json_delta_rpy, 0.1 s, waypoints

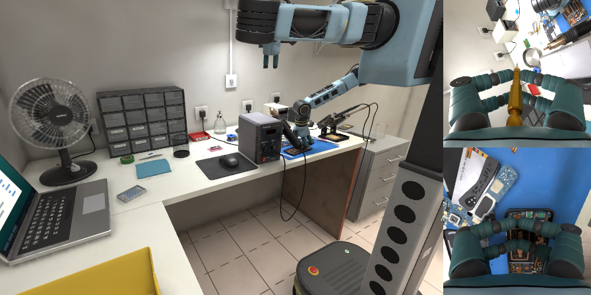R 428 -9 747, 1 -14 -99, -99 -10 0, 0, tips 19 -8 108, 19 8 108, -19 5 107, -19 -5 107. L 458 199 1169, 55 -42 -72, -58 44 -69, 5, tips 19 10 109, 19 -11 109, -19 -6 108, -19 7 108. Base. Camera -353 844 1214, 82 -41 -39, -46 -89 -2

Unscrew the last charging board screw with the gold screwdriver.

{"right": {"position": {"x": 0.2, "y": -0.1, "z": -0.8}, "rotation": {"roll": -0.6, "pitch": 0.0, "yaw": -0.1}, "thumb": {"thumb_x": 0.0, "thumb_y": 8.1, "thumb_z": -6.2}, "index": {"index_x": 0.0, "index_y": -11.8, "index_z": -9.2}, "middle": {"middle_x": 0.0, "middle_y": -9.5, "middle_z": -7.4}, "ring": {"ring_x": 0.0, "ring_y": 8.9, "ring_z": -6.7}}, "left": {"position": {"x": 0.0, "y": -0.1, "z": 0.0}, "rotation": {"roll": 0.1, "pitch": 0.0, "yaw": 0.0}, "grip": 0.00, "thumb": {"thumb_x": 0.0, "thumb_y": -3.2, "thumb_z": -2.6}, "index": {"index_x": 0.0, "index_y": 5.1, "index_z": -3.0}, "middle": {"middle_x": 0.0, "middle_y": 2.2, "middle_z": -1.3}, "ring": {"ring_x": 0.0, "ring_y": -2.2, "ring_z": -1.3}}, "base": {"forward": -0.2, "left": 0.2, "turn_left": 0.0}}
